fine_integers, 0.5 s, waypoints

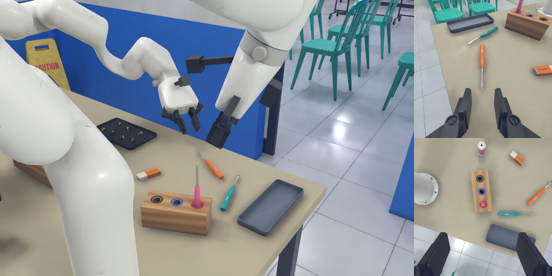R 322 -377 246, -10 36 -93, 97 26 0, 89. L 582 -107 71, -43 -75 -50, -87 50 0, 33. Camera -196 -678 549, 74 48 -48, 55 -83 1
32204,-37705,24613,-17155,-22344,-3297,8884,58204,-10710,7118,10798,-18712,6222,3258

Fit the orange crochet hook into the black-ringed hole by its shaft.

32211,-37703,24611,-17149,-22341,-3296,8883,54304,-17897,2615,10798,-18716,6218,3260
